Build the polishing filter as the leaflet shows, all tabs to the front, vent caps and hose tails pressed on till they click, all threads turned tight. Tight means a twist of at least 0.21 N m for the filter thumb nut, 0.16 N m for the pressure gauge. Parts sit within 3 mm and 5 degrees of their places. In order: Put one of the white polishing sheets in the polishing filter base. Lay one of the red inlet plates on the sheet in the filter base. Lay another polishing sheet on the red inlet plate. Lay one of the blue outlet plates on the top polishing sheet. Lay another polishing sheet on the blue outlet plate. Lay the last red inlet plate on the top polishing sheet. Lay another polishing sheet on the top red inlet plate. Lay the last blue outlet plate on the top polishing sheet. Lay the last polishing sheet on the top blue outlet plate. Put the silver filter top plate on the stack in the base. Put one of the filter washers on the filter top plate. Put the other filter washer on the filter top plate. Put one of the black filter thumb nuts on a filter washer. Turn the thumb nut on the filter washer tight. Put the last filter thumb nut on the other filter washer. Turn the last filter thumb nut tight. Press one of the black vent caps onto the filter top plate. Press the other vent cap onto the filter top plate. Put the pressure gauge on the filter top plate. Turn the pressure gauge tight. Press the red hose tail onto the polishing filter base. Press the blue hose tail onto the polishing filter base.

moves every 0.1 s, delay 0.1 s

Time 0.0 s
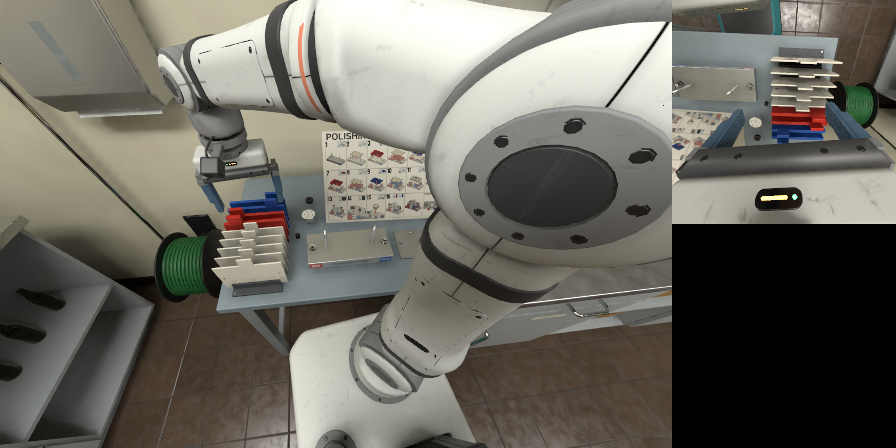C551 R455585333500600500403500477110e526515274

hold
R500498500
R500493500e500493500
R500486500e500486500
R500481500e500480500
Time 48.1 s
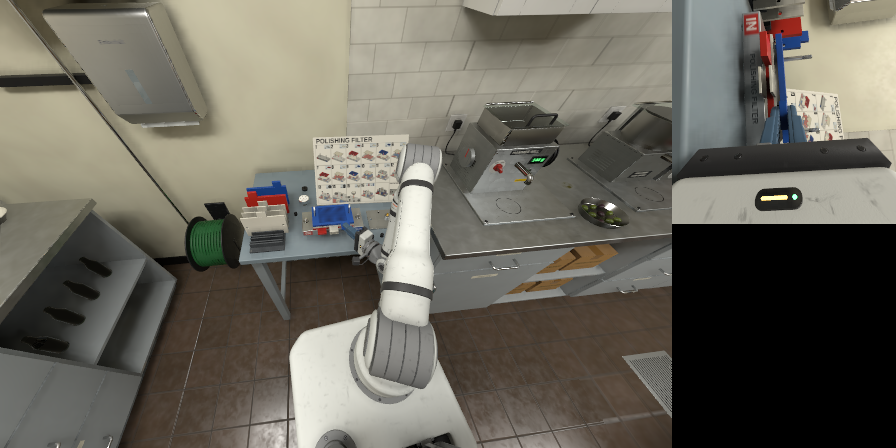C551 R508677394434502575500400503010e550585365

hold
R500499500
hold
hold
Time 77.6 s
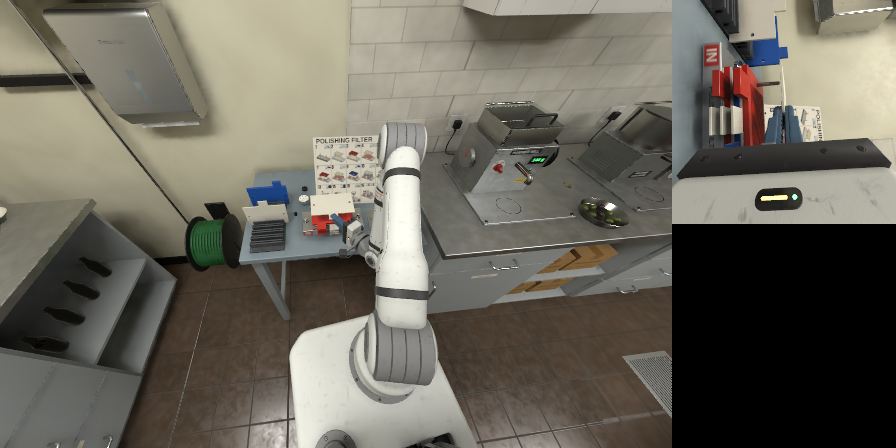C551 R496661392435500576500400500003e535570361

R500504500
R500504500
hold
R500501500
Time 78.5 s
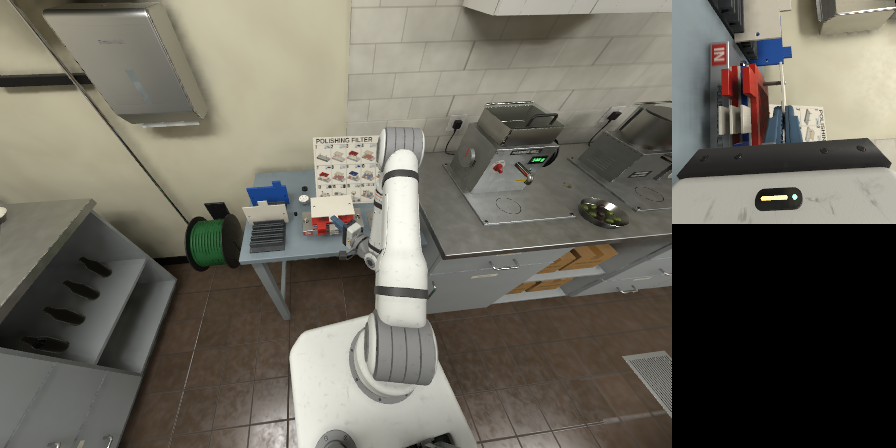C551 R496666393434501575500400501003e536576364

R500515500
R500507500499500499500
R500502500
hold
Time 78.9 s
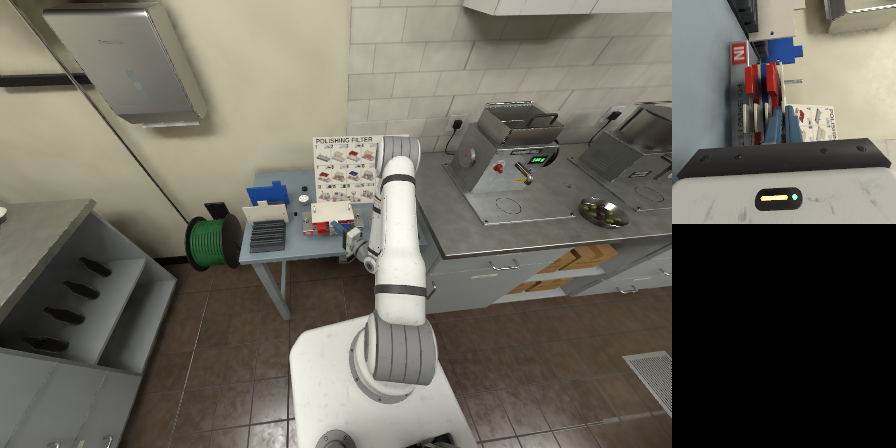C551 R496672392434502575500400503003e536579365

hold
R500500500500500501510
hold
R500500500500500500500
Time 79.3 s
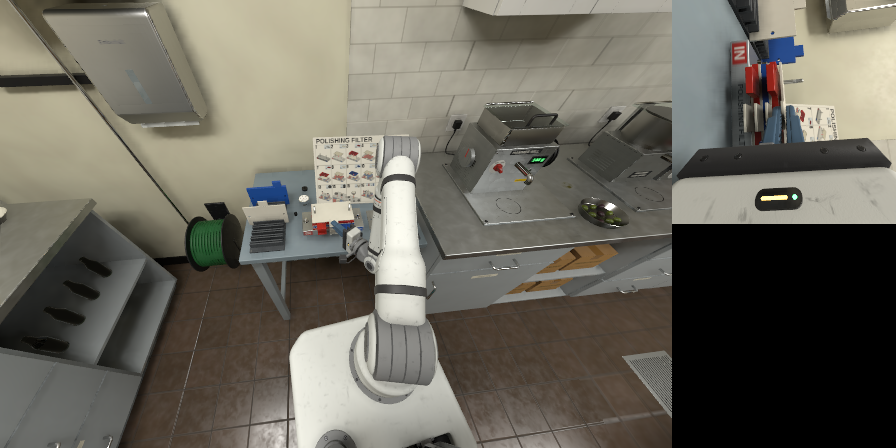C551 R496672393434502575500400503013e536580365

hold
hold
hold
R502498483
R503493470500500500506
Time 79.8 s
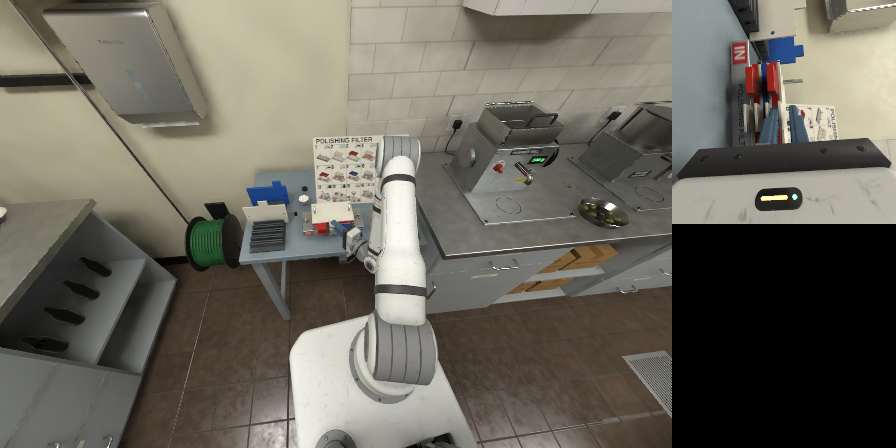C551 R496672390434503575500400503013e537580365

R499476481499500497500
R492460504498500492500
R481461520496499484500
R473472528493500477500
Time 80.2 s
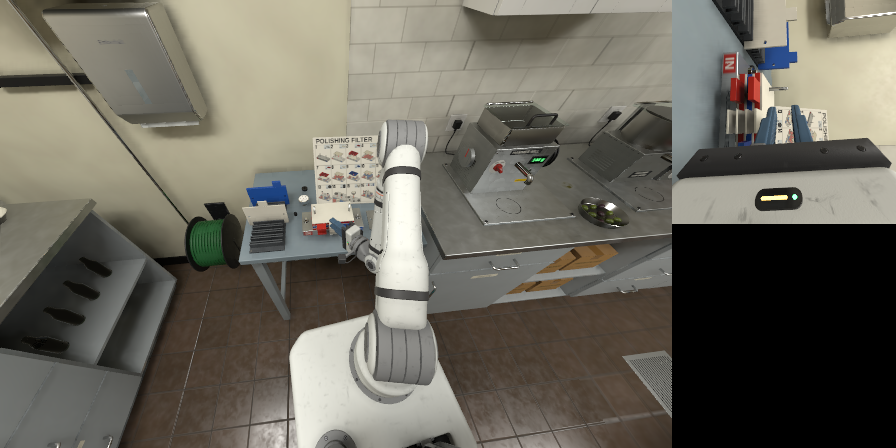C551 R494661388435510575491401506019e535568360

R467482535489504473500
R464486538485508474500
R462488539481512479500
R462489539478515484500
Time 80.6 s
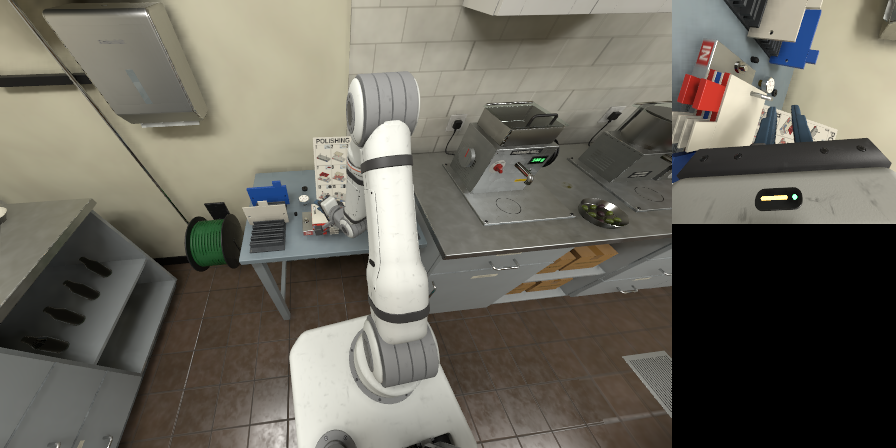C551 R478652405453549574456415529019e513536333

R463492536475517491500
R466494531475518497500
R474496523479514501500
R482498515484509502500
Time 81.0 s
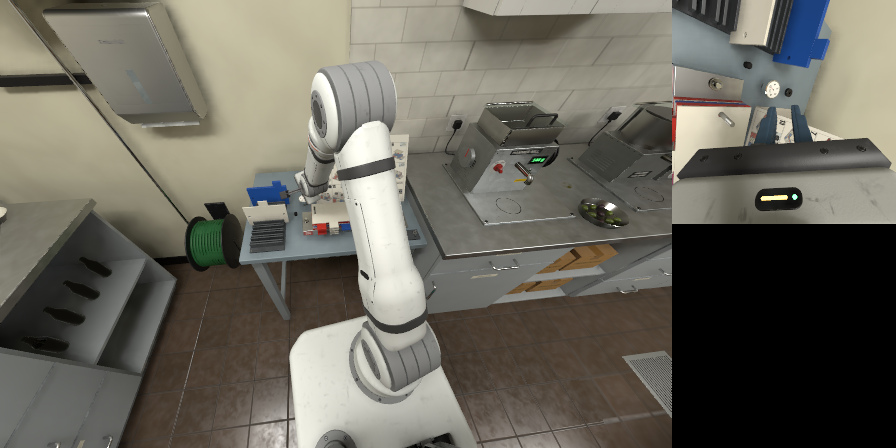C551 R465649417472573563461432562019e505534327

R487499511487507503500
R485499510488506504500
R481500513485507506500
R474500518479509509500
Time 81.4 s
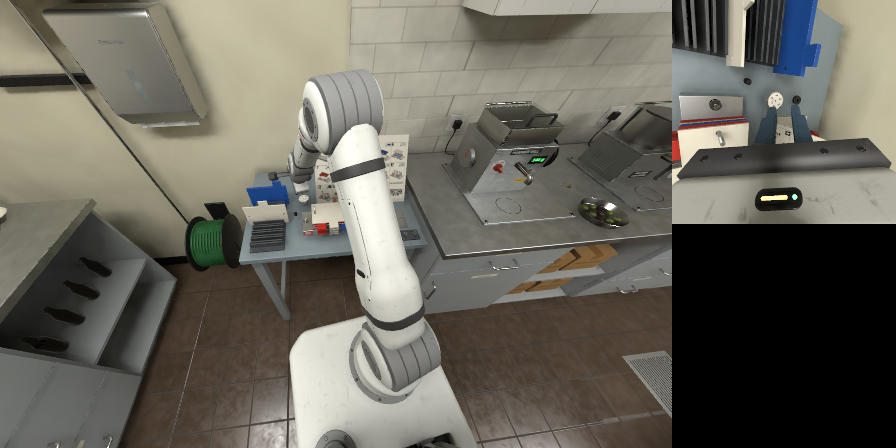C551 R457649423474584547473447580019e501539332

R469499521474509512500
R467499521473507514500
R467499520474504516500
R468499520474501518500
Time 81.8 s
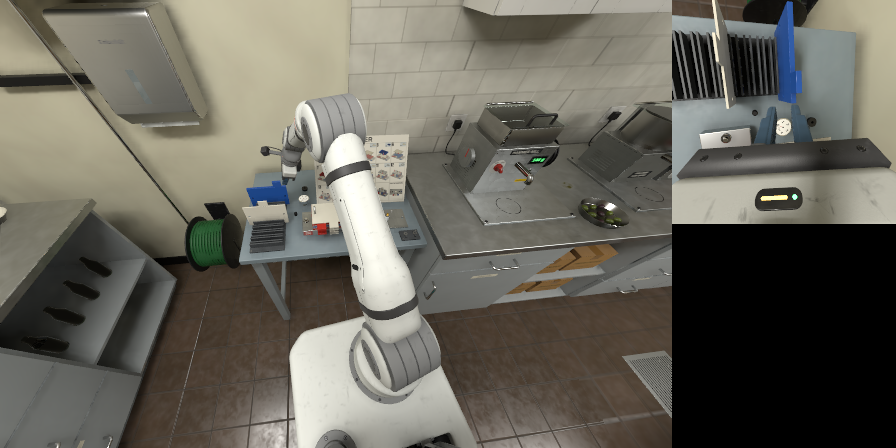C551 R443648432460590516490478597019e498554346

R472503518479499517500
R481510513486498513500
R489511506492498508500
R496506502497499504500
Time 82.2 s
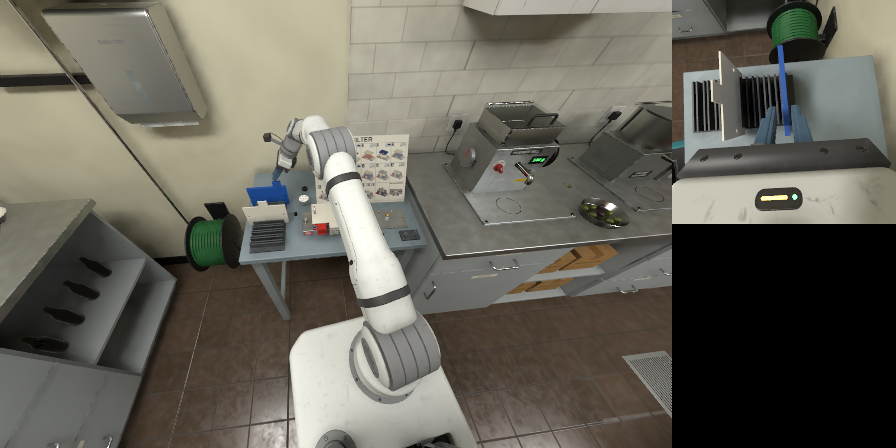C551 R434651437444583494490500599019e497573358

hold
hold
hold
R500509500
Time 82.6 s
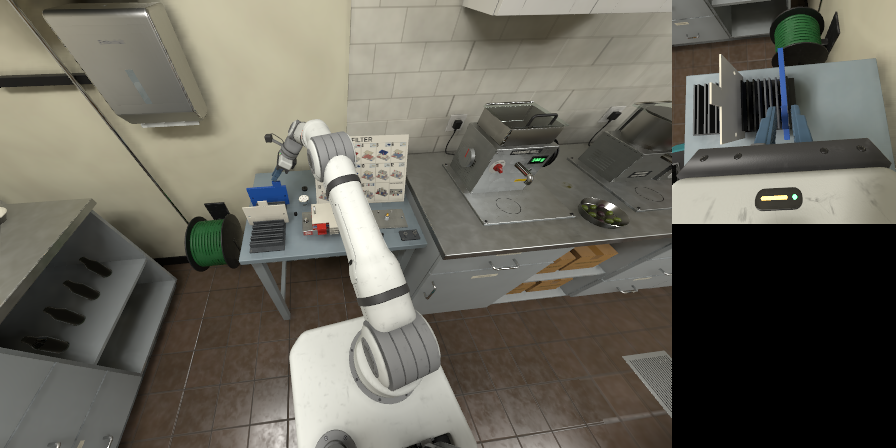C551 R434651438443582494490500599019e497574358

R500517500
R500522500
R500519500
R501512499
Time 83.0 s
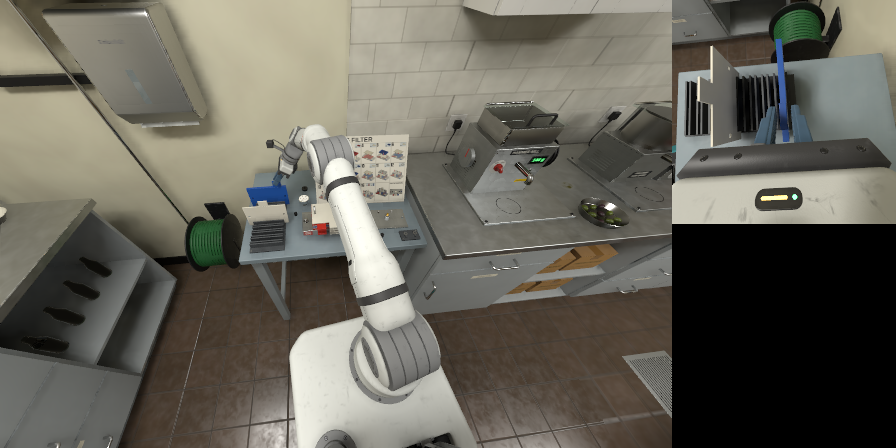C551 R434659438443582494490500599019e496578360

hold
hold
R500499500500500500481
hold
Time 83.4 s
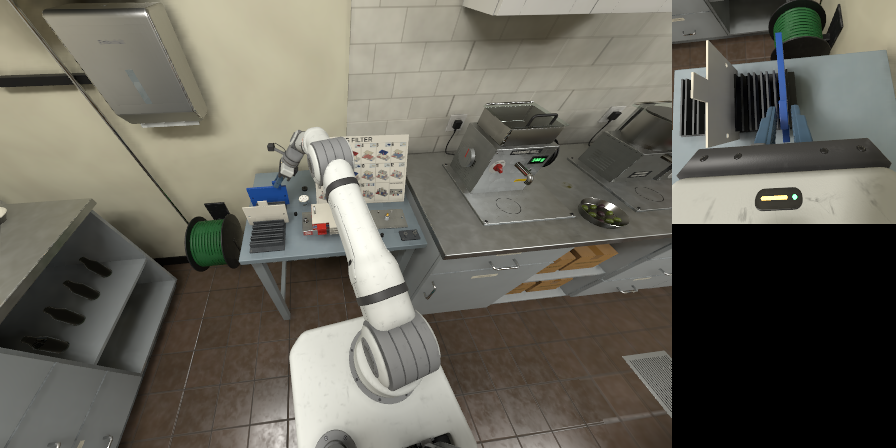C551 R434660438443582494490500599019e496578360

hold
hold
hold
hold
R500477500
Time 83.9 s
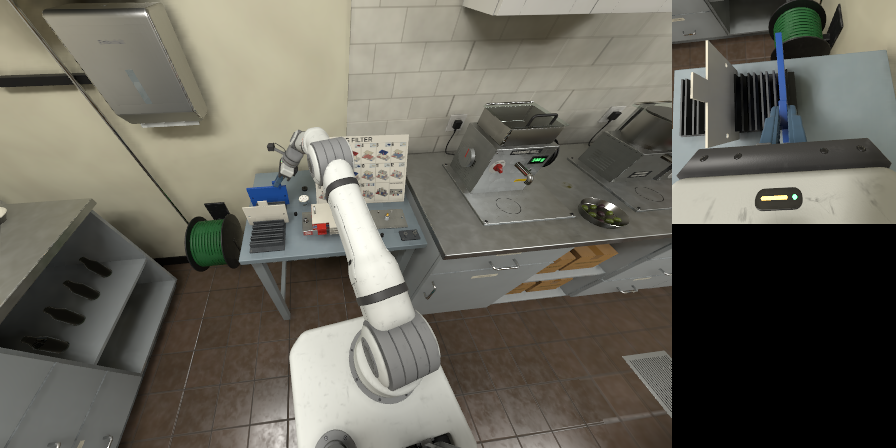C551 R434660438443582494490500599010e496578360

R501454500
R505441500
R510445500
R514446501501500500500
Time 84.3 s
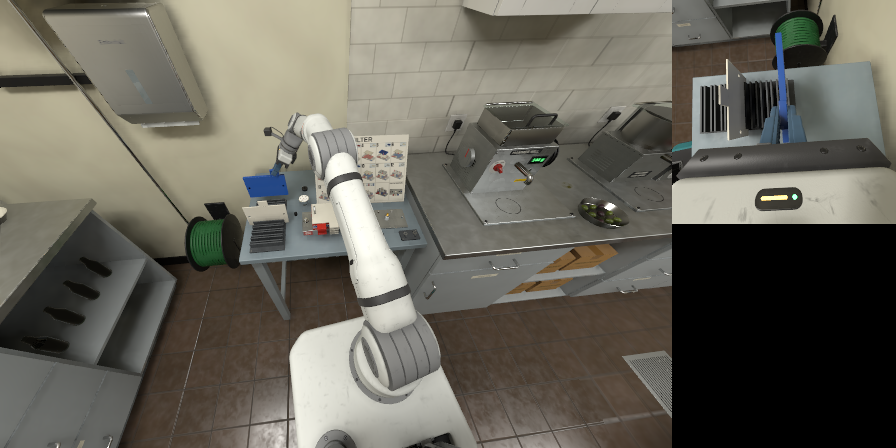C551 R436640438443582494490500599010e499569356

R517448498503501498500
R518458490509502493500
R518471481515502489500
R515486476518501487500
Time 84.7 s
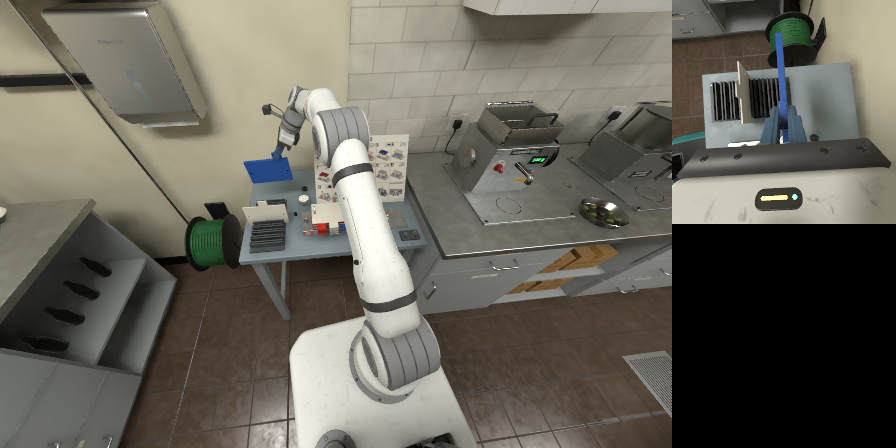C551 R443622434451587507492488599010e502551345

R514496475520499487500
R515503476521497488500
R516504476521495488500
R517506476521493489500
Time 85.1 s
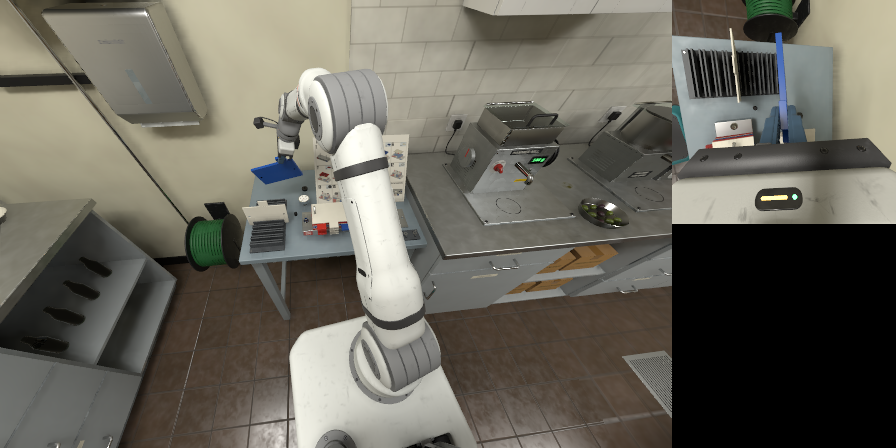C551 R450622424467588533484460590010e504534327

R519508478521492490500
R522510479521491491500
R524510480520490492500
R521509483515492495500
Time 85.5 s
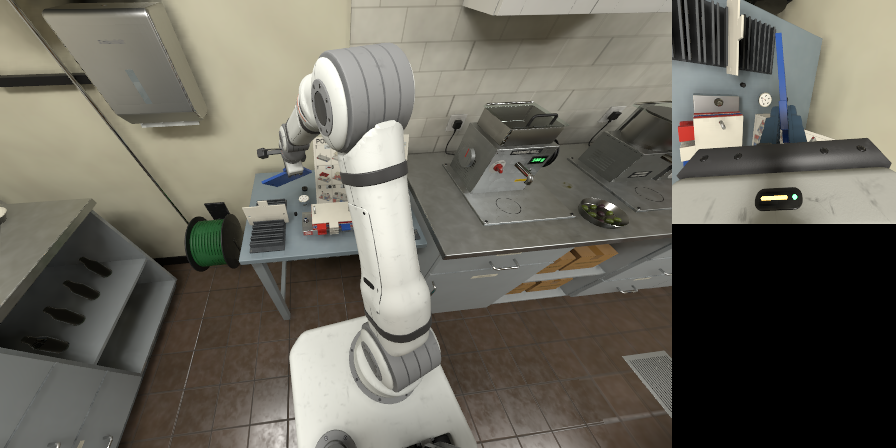C551 R459627415472578556466438571010e507526315

R516507488511494497500
R513506492509494498500
R513506492508494498500
R518508490510493499500
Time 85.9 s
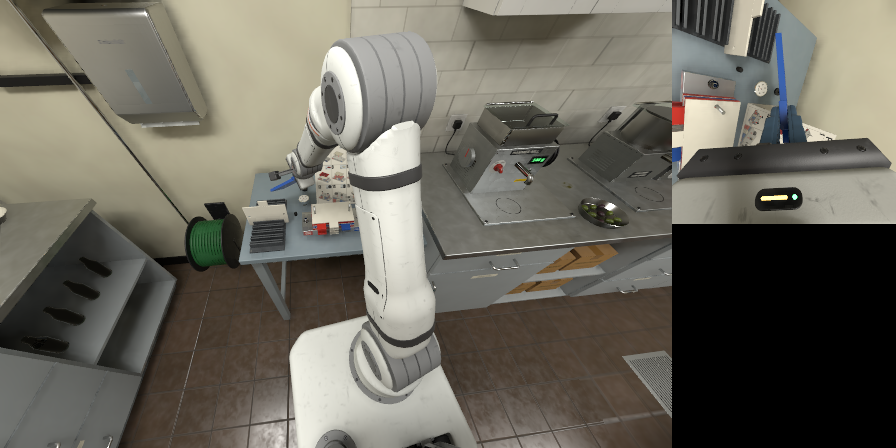C551 R465630411470571564458430558010e510524312

R529513485515490500500
R539517482518488502500
R545520481519488506500
R547523482517489510500
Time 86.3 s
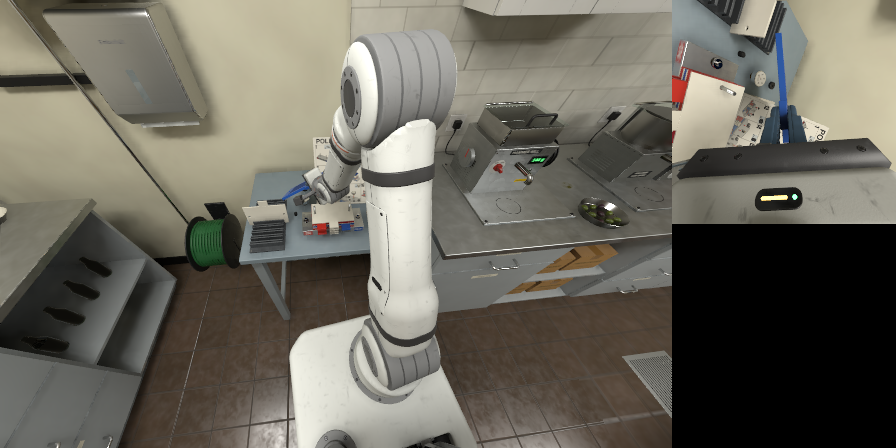C551 R477636405459555572452419535010e514524313

R547525484515492515500
R544525486513494520500
R539524487511496522500
R534524489509497523500
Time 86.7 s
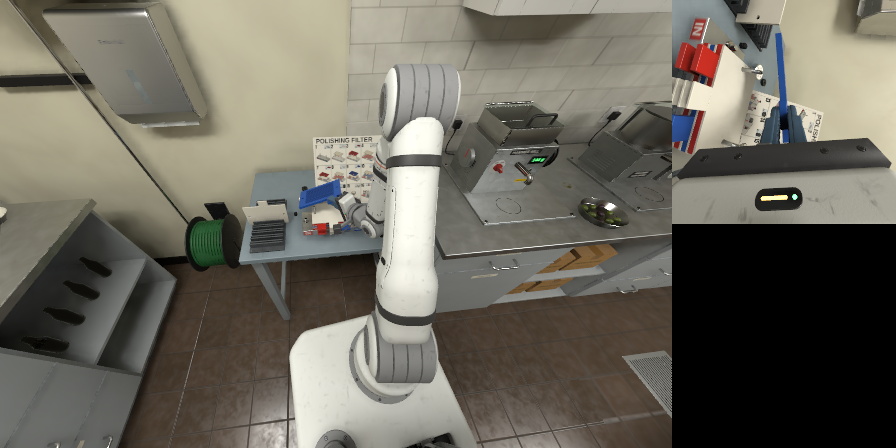C551 R497646397440527575471405511010e528536334

R528524492509498522500
R521524494507499518500
R511521497504500510500
R504514498
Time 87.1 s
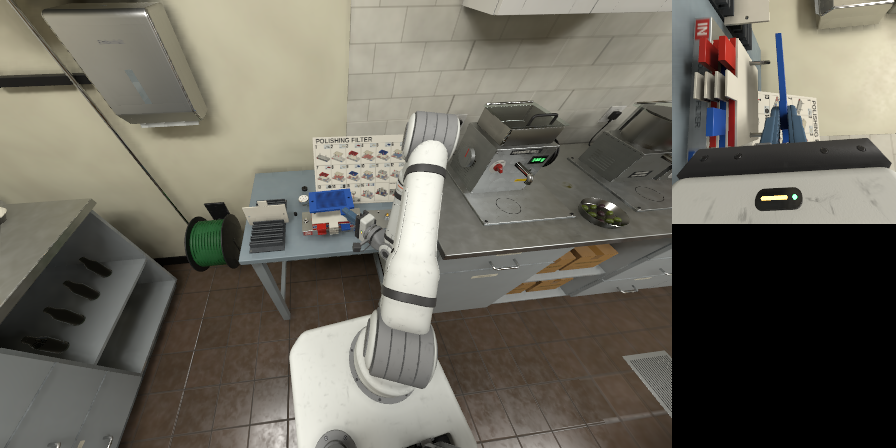C551 R508658394434501575499400500010e548565356

R500506499501500501500
R500501500
hold
hold
